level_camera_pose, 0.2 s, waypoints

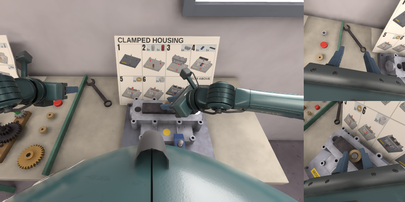R 57 436 332, -56 71 44, 62 0 79, 33. L -295 374 346, 7 71 70, 99 0 -10, 55. Base. Head 0 52. Camera 1419, 0 79 62, 100 0 0
R514609333444571544562500579033 L426593337507571570599500490055 B500500500 E500500

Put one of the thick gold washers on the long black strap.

R514612333444571544562500579000 L426593336 E500499
